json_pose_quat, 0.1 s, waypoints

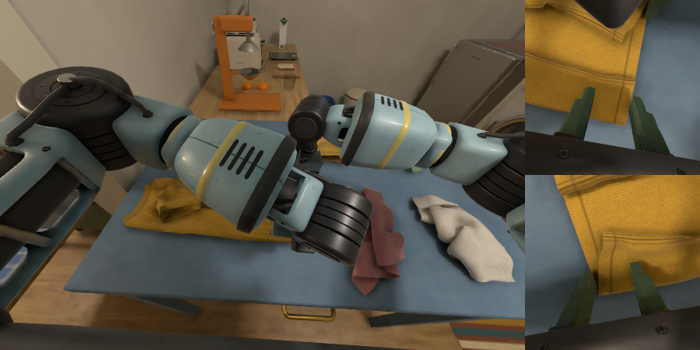R 532 -48 830, 0 10 -99, 1 99 10, 40. L 409 -50 845, 43 10 -90, 0 -99 -11, 40. Base. Head 3 48. Camera 219 4 1222, 67 3 -74, 5 -100 0
{"right": {"position": [0.532, -0.048, 0.830], "rotation": [0.001, -0.005, -0.999, -0.052], "gripper": 0.040}, "left": {"position": [0.409, -0.050, 0.845], "rotation": [0.054, -0.974, 0.012, -0.218], "gripper": 0.040}, "base": [0.000, 0.000, 0.000], "head": [0.052, 0.838]}

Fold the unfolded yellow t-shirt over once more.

{"right": {"position": [0.531, -0.052, 0.829], "rotation": [-0.001, -0.008, -0.999, -0.053]}, "left": {"position": [0.410, -0.051, 0.842], "rotation": [0.053, -0.974, 0.012, -0.218]}, "base": [-0.001, 0.000, 0.000], "head": [0.057, 0.837]}
